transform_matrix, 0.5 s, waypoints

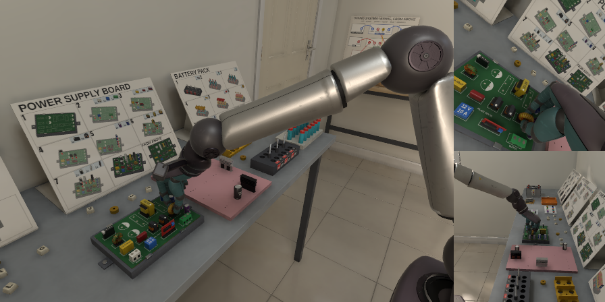R 622 194 830, -2 0 -100, 100 3 -2, 0, tips 15 36 124, 16 57 125, 7 45 63, -10 42 56, -22 42 51. Base. Camera 182 515 1251, 58 -68 -45, -76 -65 2
matrix: -0.033 0.999 -0.025 0.622 0.999 0.033 0.002 0.194 0.003 -0.025 -1.000 0.830; gripper: 0.000; thumb: 0.015 0.036 0.124; index: 0.016 0.057 0.125; middle: 0.007 0.045 0.063; ring: -0.010 0.042 0.056; little: -0.022 0.042 0.051
base: 0.000 0.000 0.000

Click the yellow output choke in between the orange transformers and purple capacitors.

matrix: -0.024 1.000 -0.014 0.623 1.000 0.024 -0.001 0.194 0.000 -0.014 -1.000 0.826; thumb: 0.016 0.049 0.119; index: 0.018 0.044 0.121; ring: -0.011 0.042 0.056; little: -0.022 0.042 0.050
